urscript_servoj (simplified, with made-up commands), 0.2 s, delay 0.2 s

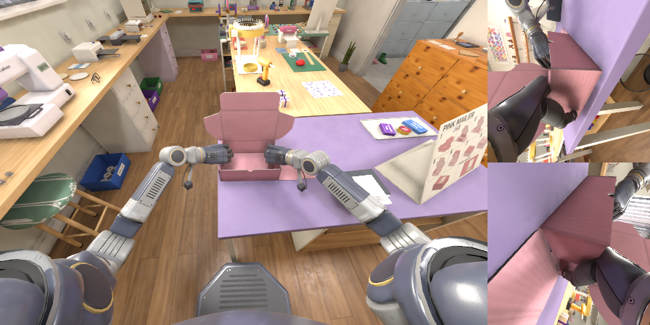R joints 59 48 -88 93 57 -35 -80, 588 -145 825, 80 -9 -60, 6 100 -7, 0, tips 16 38 124, 21 53 125, 5 50 125, -12 49 121, -27 49 109. L joints 44 38 -66 88 68 -53 -90, 570 74 830, 67 -13 -73, 9 99 -10, 17, tips 15 -29 124, 21 -60 125, 4 -62 124, -13 -62 122, -27 -63 109. Torso joints 520. Base. Head -2 51. Camera 109 -2 1375, 62 -2 -78, -3 -100 0
right: servoj([1.0263, 0.8376, -1.5389, 1.6200, 0.9980, -0.6087, -1.3941])
right: rq_move(255)
right: set_thumb([0.016, 0.038, 0.124])
right: set_index([0.021, 0.053, 0.125])
right: set_middle([0.005, 0.050, 0.125])
right: set_ring([-0.012, 0.049, 0.121])
right: set_little([-0.027, 0.049, 0.109])
left: servoj([0.7703, 0.6612, -1.1464, 1.5368, 1.1804, -0.9318, -1.5737])
left: rq_move(211)
left: set_thumb([0.015, -0.029, 0.124])
left: set_index([0.021, -0.060, 0.125])
left: set_middle([0.004, -0.062, 0.124])
left: set_ring([-0.013, -0.062, 0.122])
left: set_little([-0.027, -0.063, 0.109])
set_torso([0.520])
set_base([0.000, 0.000, 0.0000])
set_head([-0.0273, 0.8961])

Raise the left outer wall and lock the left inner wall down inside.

right: servoj([1.0276, 0.8368, -1.5424, 1.6144, 1.0080, -0.6003, -1.4063])
right: set_thumb([0.016, 0.047, 0.121])
right: set_index([0.020, 0.048, 0.124])
right: set_middle([0.005, 0.046, 0.123])
right: set_ring([-0.012, 0.048, 0.121])
left: servoj([0.7650, 0.6605, -1.1465, 1.5360, 1.1837, -0.9275, -1.5839])
left: rq_move(176)
left: set_thumb([0.015, -0.025, 0.124])
left: set_index([0.021, -0.069, 0.125])
left: set_middle([0.004, -0.069, 0.125])
left: set_ring([-0.013, -0.069, 0.122])
left: set_little([-0.028, -0.072, 0.109])
set_base([0.000, 0.000, -0.0002])
